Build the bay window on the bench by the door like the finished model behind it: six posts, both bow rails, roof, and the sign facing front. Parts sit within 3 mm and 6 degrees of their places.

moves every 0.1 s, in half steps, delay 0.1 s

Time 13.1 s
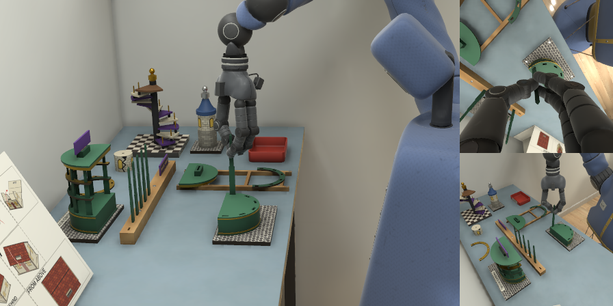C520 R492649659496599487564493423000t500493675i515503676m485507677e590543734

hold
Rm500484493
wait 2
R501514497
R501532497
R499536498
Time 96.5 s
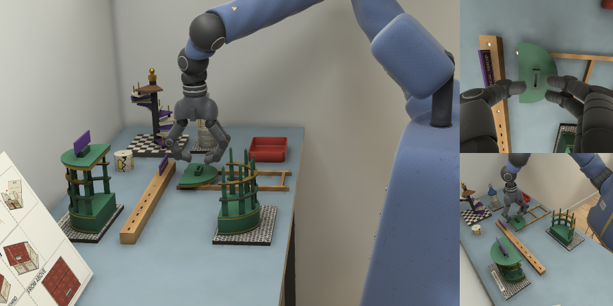C520 R468676711500600500599500487032t500471658i515526660m485527660e570563749

R501528497
R501522497
R501512497
hold
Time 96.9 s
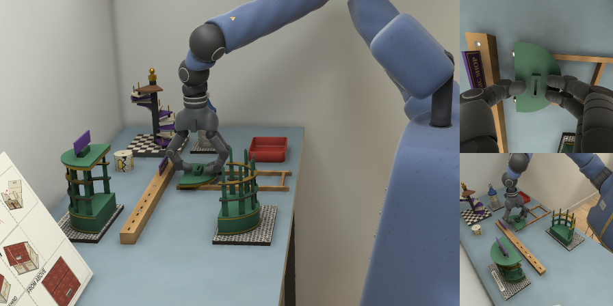C520 R468683711500600500599500487032t500471658i515526660m485527660e568566751

hold
hold
Ri500501501
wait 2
R501502497t500506500i500496500m500495500
Rt500505500
R501502497t500505500i500496500
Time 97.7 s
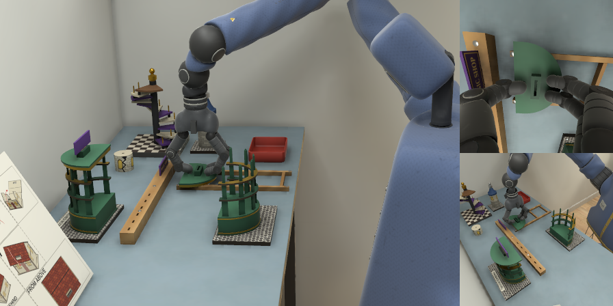C520 R468683711500600500599500487030t500473658i515526660m485526660e568567751

Ri500496501m500496501
Rt500502501i500496501m500496501
Rt500502501i500496501m500496501
Rt500503500i500496500m500496500
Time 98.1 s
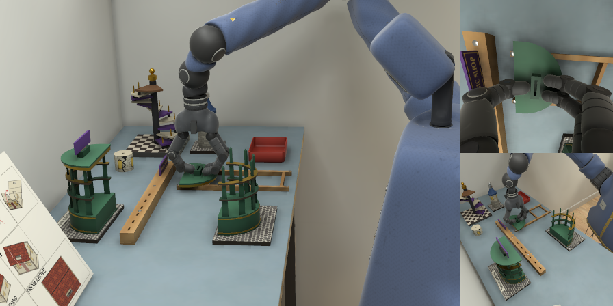C520 R468683710500600500599500487020t500478658i515520660m485520660e568567751

Rt500504500i500495500m500495500
Rt500504500m500495500
Rt500499500i500499500m500501500
Rt500501499m500499500
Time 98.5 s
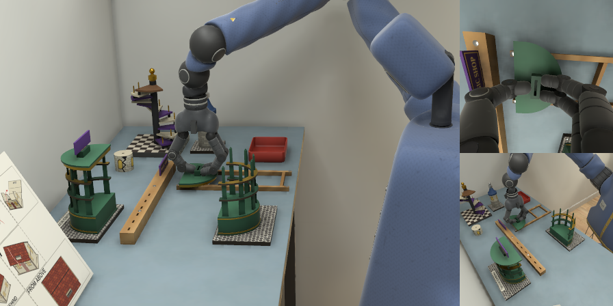C520 R468683710500600500599500487014t500480658i515516659m485516659e568567751

Rt500504497i500497498m500497498
Rt500506497i500496498m500495498
hold
R501494497t500506498i500495499m500495499
R501484497
R501468494t500506497m500494498e507484489
R504456491t500507497i500494498
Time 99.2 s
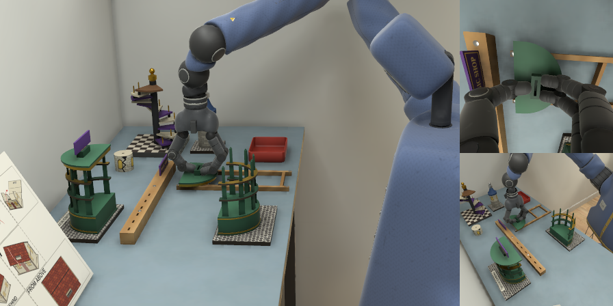C520 R468682711500600500599500487012t500481658i515515659m485515660e568566751

R508442479
R514428463
R519416448
R520412442e519456462
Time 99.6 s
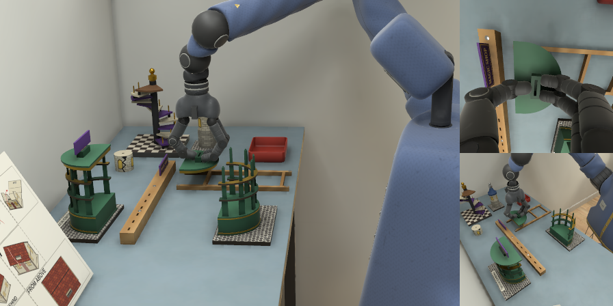C520 R470670706499600500599501487011t500481658i515515660m485515660e572560747

R521410439e519454459
R522410441e519460459
R523414438499500498500e518462460
R524422430e515464460
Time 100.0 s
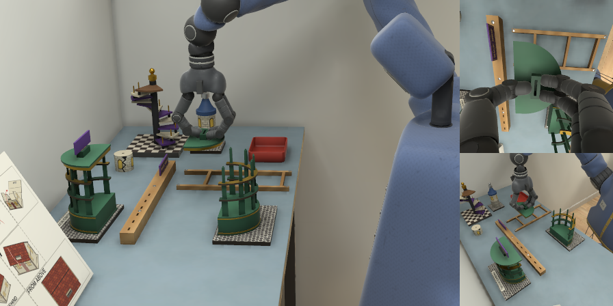C520 R474651694499600500599501487011t500481658i515515660m485515660e577550738

R528436421
R532458409
R535476402
R537492401e491492482
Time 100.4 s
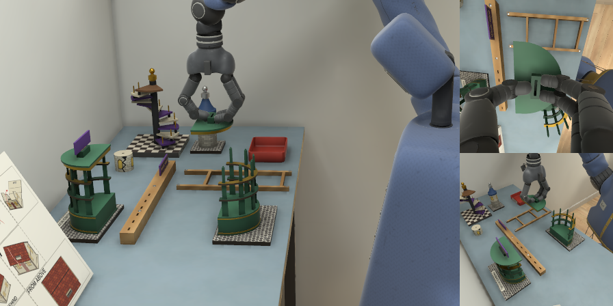C520 R481638677499600500599501487011t500481658i515515660m485515660e580543730

R536498399e487494482
R536500397e481496481
R535502402e480498484
R533506413e478500488
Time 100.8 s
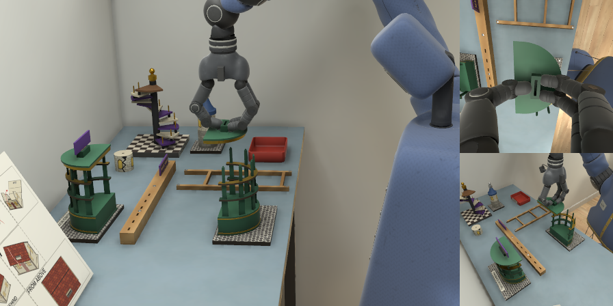C520 R489637655500600501599501487011t500481658i515515660m485515660e578540725

R524516437
R511526465
R503524486
R501510494
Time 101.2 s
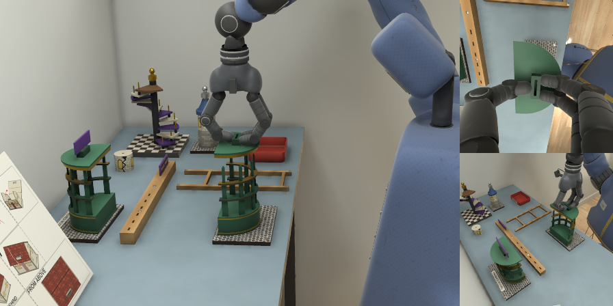C520 R494640642500600501599500487011t500481658i515515660m485515660e573541722

hold
hold
hold
hold
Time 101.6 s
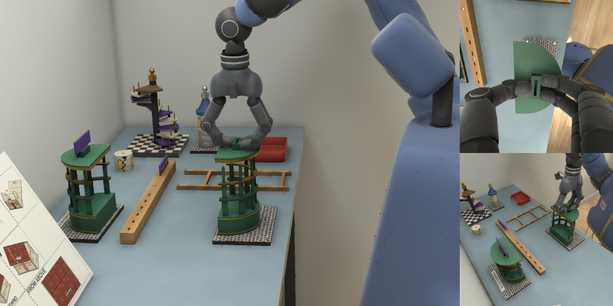C520 R494642641500600500599500487011t500481658i515515660m485515660e572542723

R499502498499500498500
R499508498501500497500
R499512498501500497500
R500512496
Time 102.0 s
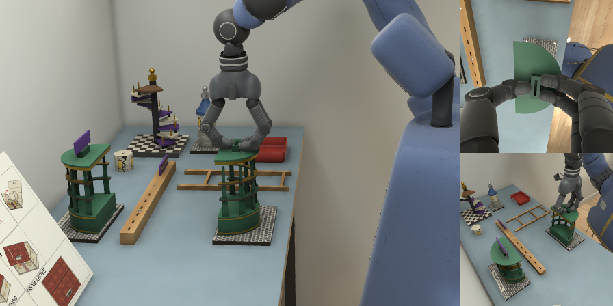C520 R494643641501600500599499487011t500481658i515515660m485515660e571542723

R501510497
R501508497
R501504497
hold
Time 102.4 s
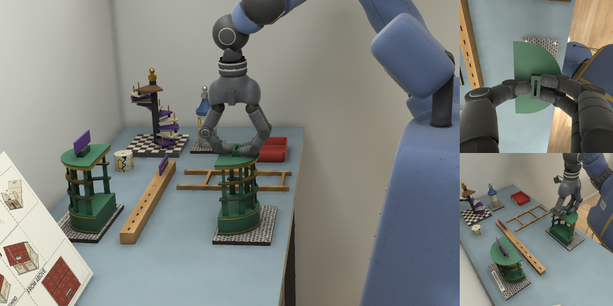C520 R494646641502600500599498487011t500481658i515515660m485515660e569543724

hold
Ri500494496m500494497
hold
hold
R501500497t500503499i500497499m500497499
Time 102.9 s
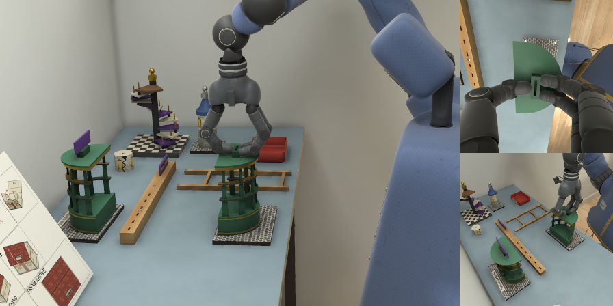C520 R494646641502600500599498487011t500481658i515515659m485515660e569543724

Rt500500501i500500501m500499500
R501498497t500498500i500501500m500501500
Rt500497500i500503500m500503500
Rt500496499i500504499m500504499
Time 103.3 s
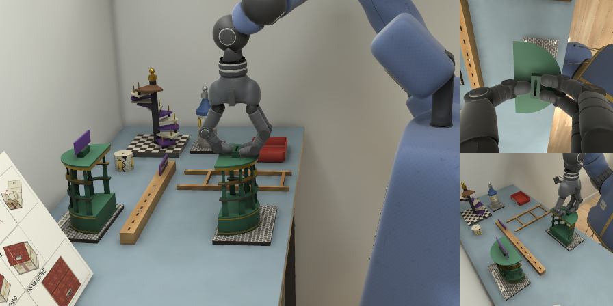C520 R494646641502600500599498487014t500479659i515516660m485516660e569543724

Rt500494501i500507500m500507500
Rt500495500
hold
hold
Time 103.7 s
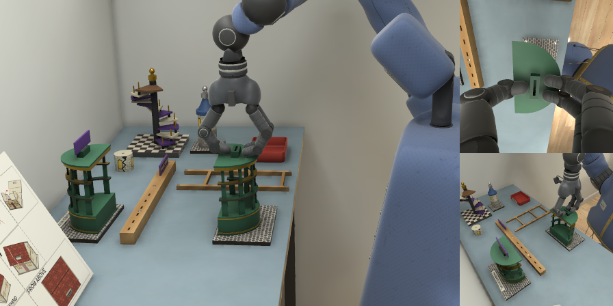C520 R494646641502600500599498487026t500474658i515523660m485522660e569544724

hold
R501486497t500500501
R501464497m500501500
R495448510t500502500e529480486
R478444533e534478486
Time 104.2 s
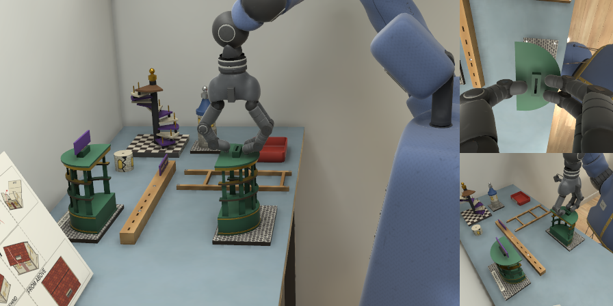C520 R494643641502600499599498487028t500473659i515523660m485523660e571542723

R461456558
R448480578
R442498588
R442504588e495506508
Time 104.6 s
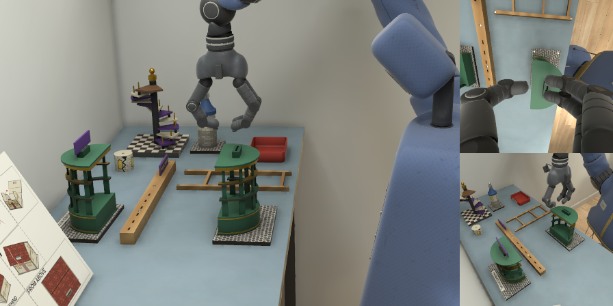C520 R486634653502600499599498487026t500475658i515523660m485524660e575540722

R442512588e491508508
R445524585502500503500e484516515
R445540585
R447552581
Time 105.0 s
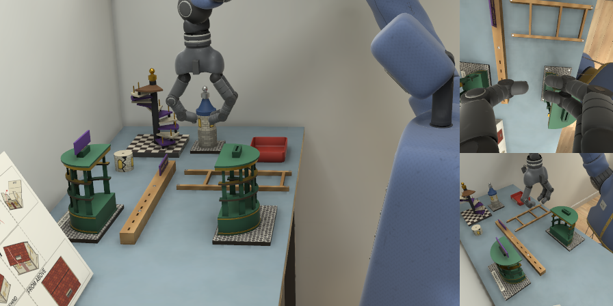C520 R473637673502600499599498487026t500475658i515523660m485524660e573542724

R450558574
R452558573
R452560573e467534523
R451560576
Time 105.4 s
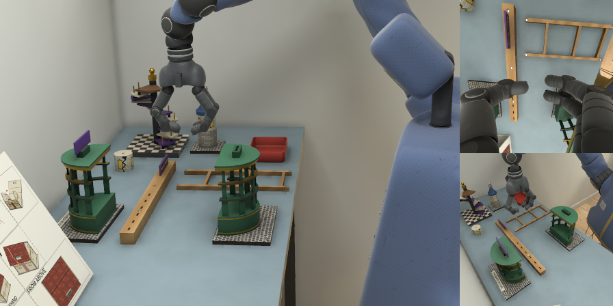C520 R462649691502600499599498487026t500475658i515523660m485524660e566549730

R450560574
R450560574
R456560568
R465556553502500503500
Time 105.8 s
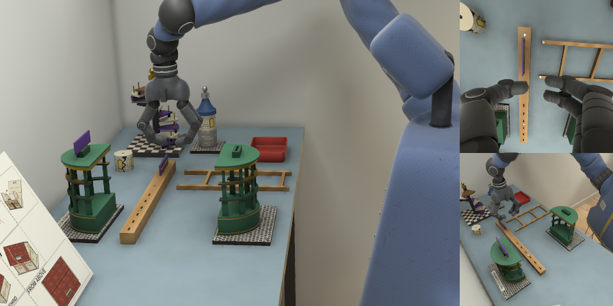C520 R450663708502600499599498487026t500475658i515523660m485524660e558557734

R476554534e478530518
R491550513
R499544498
R502536496
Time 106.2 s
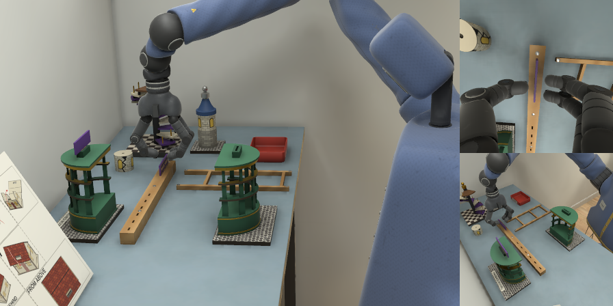C520 R445675716501600499599499487026t500475658i515523660m485524660e553563738

R501524497
hold
hold
hold
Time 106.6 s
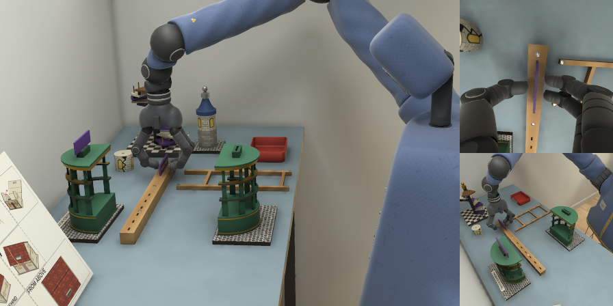C520 R445681716500600499599500487026t500475658i515523660m485524660e552566740

hold
hold
R501498497t500505500i500495500m500495500
hold
Ri500495500m500495500
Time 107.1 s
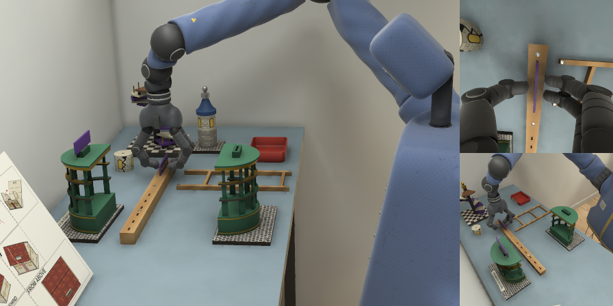C520 R445681716500600499599500487022t500477658i515521660m485522660e552566740

Rt500503500i500495500m500495500
Rt500503500i500495500m500495500
Rt500503500i500495500m500495500
Rt500503500i500495500m500495500
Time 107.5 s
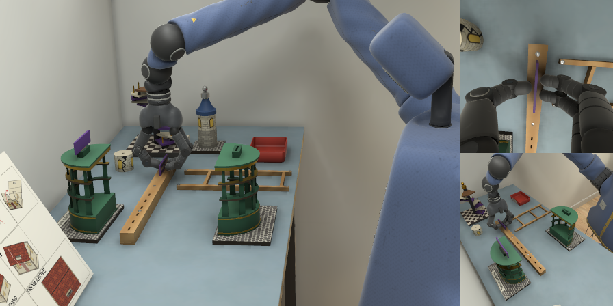C520 R445681716500600500599500487012t500481659i515515660m485516660e552566740

Rt500504500i500495500m500495500
Rt500504500i500495500m500495500
Rt500504500i500495500m500495500
Rt500501500m500496500
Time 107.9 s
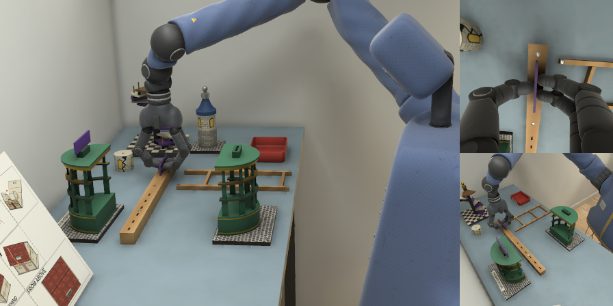C520 R445681716500600499599500487003t500485659i515510660m485511660e552566740

Rt500502498i500498498m500498498
R501498497t500504496i500497497m500497497
Rt500507495i500495496m500496496
R501492497
